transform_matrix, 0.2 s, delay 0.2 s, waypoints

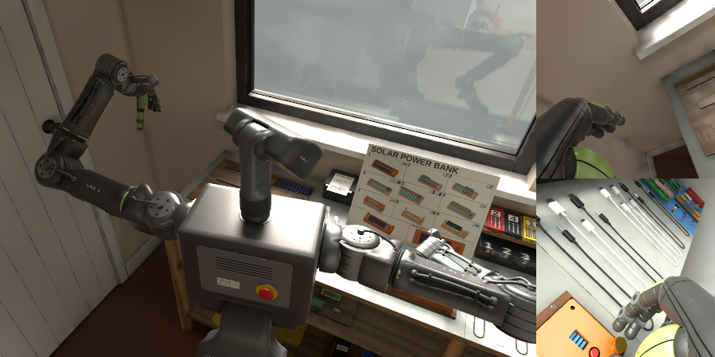R 222 -532 49, 0 -3 -100, -1 -100 3, 21, tips 15 29 124, 24 65 126, 6 65 125, -10 41 62, -22 40 56. L 401 445 395, 0 0 -100, -100 0 0, 96, tips 15 12 123, 21 -106 124, 4 -106 125, -13 -107 122, -28 -104 102. Base. Camera -557 -154 1006, 77 17 -62, 24 -97 3
right matrix: 1.000 -0.011 0.001 0.222 -0.011 -0.999 -0.032 -0.532 0.001 0.032 -0.999 0.049; gripper: 0.021; thumb: 0.015 0.029 0.124; index: 0.024 0.065 0.126; middle: 0.006 0.065 0.125; ring: -0.010 0.041 0.062; little: -0.022 0.040 0.056
left matrix: 0.000 -1.000 0.000 0.401 -1.000 0.000 -0.001 0.445 0.001 0.000 -1.000 0.395; gripper: 0.096; thumb: 0.015 0.012 0.123; index: 0.021 -0.106 0.124; middle: 0.004 -0.106 0.125; ring: -0.013 -0.107 0.122; little: -0.028 -0.104 0.102
base: 0.000 0.000 0.000

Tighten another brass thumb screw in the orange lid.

right matrix: 0.626 0.779 0.033 0.220 0.780 -0.626 -0.016 -0.533 0.009 0.036 -0.999 0.049; thumb: 0.015 0.029 0.125; index: 0.024 0.064 0.125; ring: -0.010 0.041 0.063; little: -0.021 0.039 0.059
left matrix: 0.000 -1.000 -0.001 0.400 -1.000 0.000 -0.001 0.446 0.001 0.001 -1.000 0.395
